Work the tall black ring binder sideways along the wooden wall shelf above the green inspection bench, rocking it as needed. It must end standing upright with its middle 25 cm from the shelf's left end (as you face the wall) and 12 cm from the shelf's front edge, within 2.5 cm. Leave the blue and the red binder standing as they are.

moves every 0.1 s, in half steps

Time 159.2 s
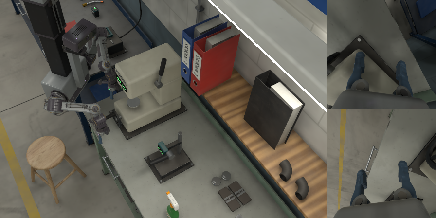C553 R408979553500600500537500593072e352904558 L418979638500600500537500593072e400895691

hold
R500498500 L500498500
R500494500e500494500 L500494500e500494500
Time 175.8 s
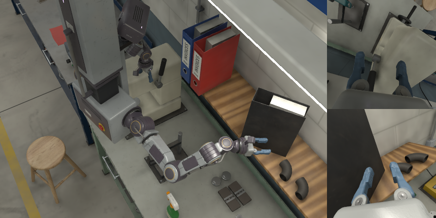C553 R608832447598518507507500400037e511861435 L475879586500600500433500574072e419795593

R599568463498508516500
R595558466500508514500
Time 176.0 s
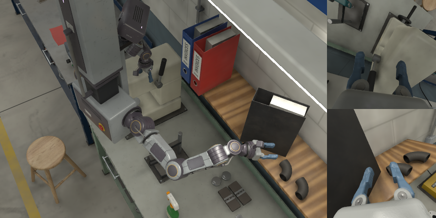C553 R616838444597522505505500400037e514859437 L475879586500600500433500574072e419795593

R585546471499506510500
R560528479
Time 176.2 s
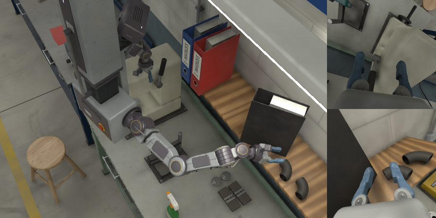C553 R623841442597525504504500400037e517855439 L475879586500600500433500574072e419795593

hold
hold
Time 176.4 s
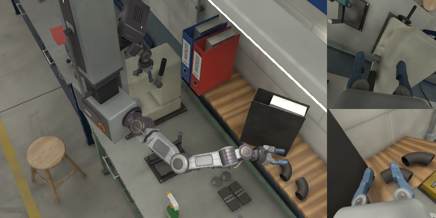C553 R625842441597526503503500400037e519853441 L475879586500600500433500574072e419795593

hold
R502500500
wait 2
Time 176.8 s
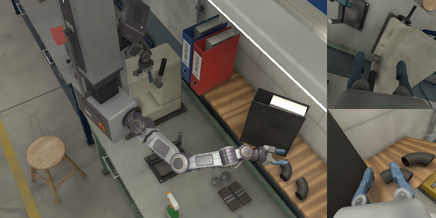C553 R625842441597525503503500400037e519853441 L475879586500600500433500574072e419795593

R514500521
R528500539500500502500
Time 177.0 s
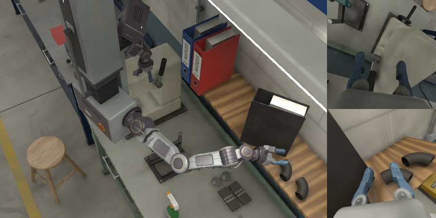C553 R626842441597525503503500400037e519853441 L475879586500600500433500574072e419795593

R542500554
R546500557500498500500
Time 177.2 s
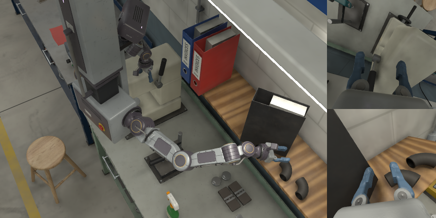C553 R629842446596526503503500400037e521850443 L475879586500600500433500574072e419795593

R546500557500494500500
R547500561500490500500
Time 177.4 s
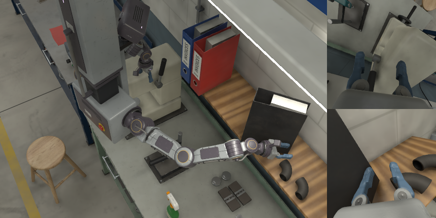C553 R632842450596526504504500400036e524848446 L475879586500600500433500574072e419795593

R545500565500484500500
R544500568500476500500
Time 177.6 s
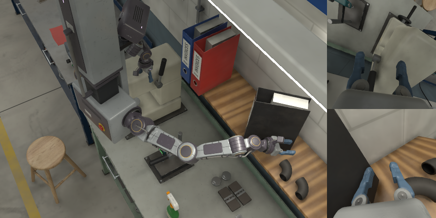C553 R636842454596526507507500400036e526845450 L475879586500600500433500574072e419795593

R540504570500470500500
R534508573500464500500
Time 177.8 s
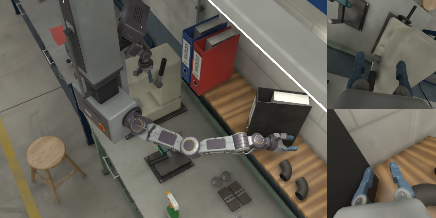C553 R640843460595526514515500401036e529842455 L475879586500600500433500574072e419795593

R520516574500464500500
R504524574500464500500
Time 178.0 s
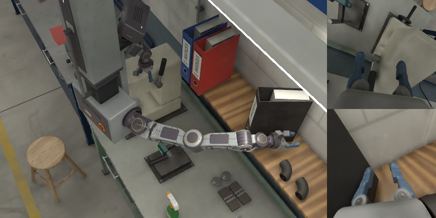C553 R642843465594526524525501403036e532840462 L475879586500600500433500574072e419795593

R490528572500466500500
R479532569500468500500
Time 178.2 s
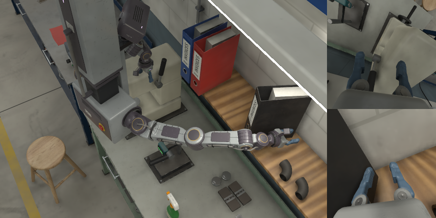C553 R642845471591526532533501406036e533841463 L475879586500600500433500574072e419795593

R471532570500468500500
R465532566500468500500
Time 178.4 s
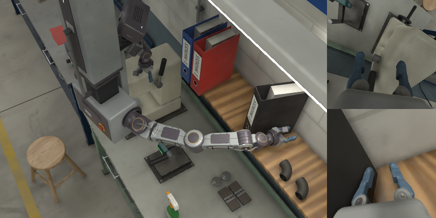C553 R640848476588526540541500409036e532843461 L475879586500600500433500574072e419795593

R465526566500466500500
R463518566500464500500
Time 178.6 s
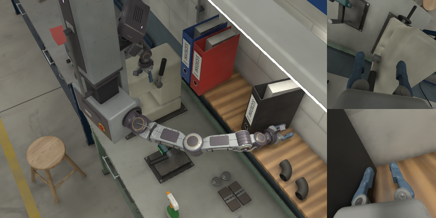C553 R637850481584526548549501413036e531845458 L475879586500600500433500574072e419795593

R465510564500470500500
R461504563
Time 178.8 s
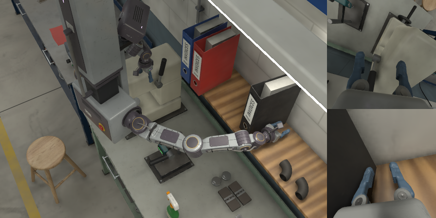C553 R634851487579526555557501418036e531845457 L475879586500600500433500574072e419795593

R459502563500490500500
R456500561
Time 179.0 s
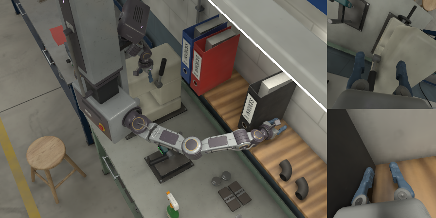C553 R632851491577526558560500420036e529846454 L475879586500600500433500574072e419795593

R454498561
R455498563
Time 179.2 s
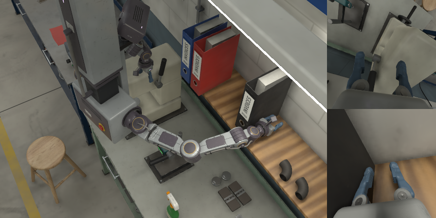C553 R628851496577526558560501420036e528848452 L475879586500600500433500574072e419795593

R455498565
R455500565
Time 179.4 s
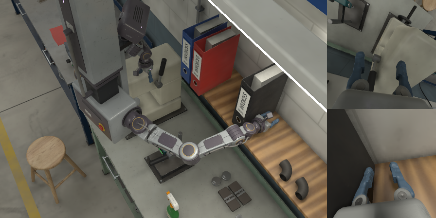C553 R625851501577526559561501420036e527849450 L475879586500600500433500574072e419795593

R457500565
R457500565
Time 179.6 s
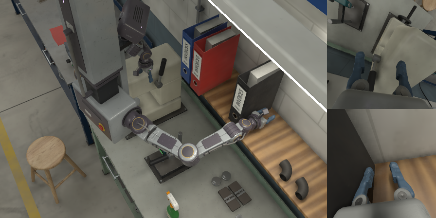C553 R621851506577526559561501420036e526849449 L475879586500600500433500574072e419795593

R457500565
R457500565
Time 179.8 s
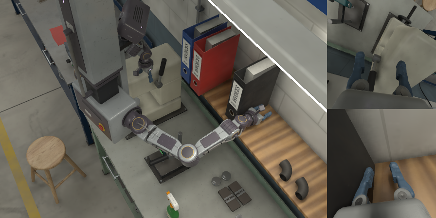C553 R618851511577526559561501420036e525849448 L475879586500600500433500574072e419795593

R459500565
R459500567
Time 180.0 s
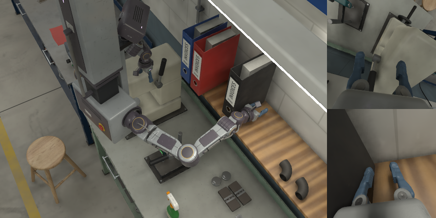C553 R615851516577526559561501420036e525849448 L475879586500600500433500574072e419795593

R461500567
R461500567
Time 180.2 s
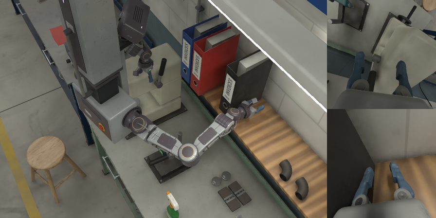C553 R611851521577526559561501421036e526849449 L475879586500600500433500574072e419795593

R461500567
R461500567
